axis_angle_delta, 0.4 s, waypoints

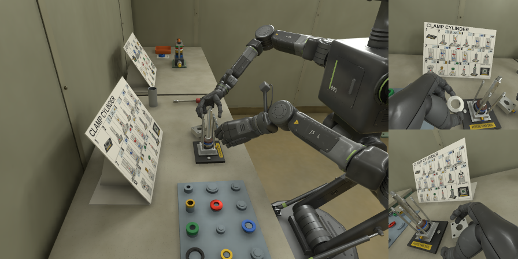R 512 -186 83, 0 85 -53, 100 0 0, 60, tips 15 9 124, 24 84 125, 6 84 125, -10 40 66, -22 39 59. L 506 87 157, 13 -66 -74, -98 -20 0, 22, tips 15 -20 124, 15 -70 125, 7 -43 69, -9 -41 61, -21 -40 55. Base. Camera 678 780 614, -8 -85 -53, -100 8 2

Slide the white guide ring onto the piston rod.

right position: 0.0 0.0 0.0; rotation: -0.07 1.00 0.05 0.1; thumb: 0.0 -0.1 0.0; index: 0.0 -0.1 0.0; middle: 0.0 -0.1 0.0; ring: 0.0 0.1 -0.1; little: 0.0 0.0 0.0
left position: 3.0 -9.0 7.3; rotation: 0.24 0.97 -0.09 0.2; gripper: 0.7; thumb: 0.0 -0.5 -0.1; index: 0.0 0.5 -0.1; middle: 0.0 0.0 0.1; ring: 0.0 0.0 0.0; little: 0.0 0.0 0.0
base: 0.0 0.0 0.0
